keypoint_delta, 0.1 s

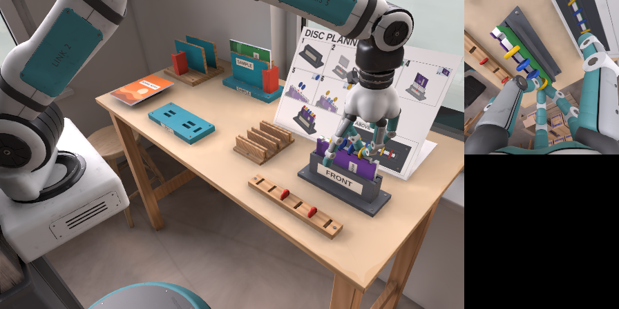R 238 455 572, 1 100 -2, 68 -2 -74, 8, tips 0 -12 146, 90 -29 144, 7 10 146, -8 10 146, -90 -29 144. Camera 1395, -6 61 79, 99 10 0

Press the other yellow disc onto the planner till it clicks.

R488486495497500502503500496t500496499i504498498m501502500r499502500l496498498
